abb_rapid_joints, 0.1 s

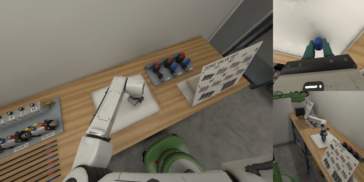R joints -79 67 117 110 -58 -76 113, 640 94 45, 0 0 -100, 44 -90 0, 29. Torso joints 593. Base. Head -28 68. Camera 493 168 629, 33 -18 -93, -47 -88 0
MoveAbsJ [-79.4,66.7,116.8,110.2,-57.8,-75.6,113.0], vmax, fine, tool0;
g_MoveTo 29.0;
Set_torso [593.0];
Set_base [0.0,0.0,0.0];
Set_head [-28.0,68.0];

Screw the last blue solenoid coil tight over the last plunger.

MoveAbsJ [-79.3,68.2,115.2,112.6,-59.5,-77.3,112.0], vmax, fine, tool0;
g_MoveTo 0.5;
Set_head [-28.1,67.9];
